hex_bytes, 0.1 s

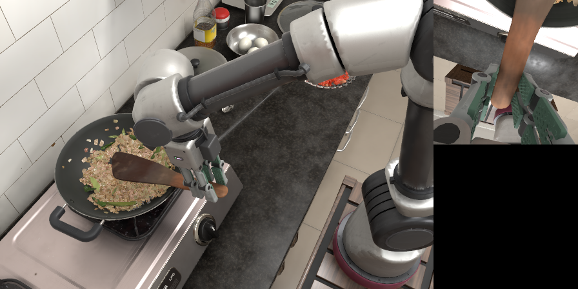R -23 689 442, 24 96 -12, 44 0 90, 30. Camera 941, -1 79 61, 100 1 0

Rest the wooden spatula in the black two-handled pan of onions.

80E7FB80D8027EF7FED08
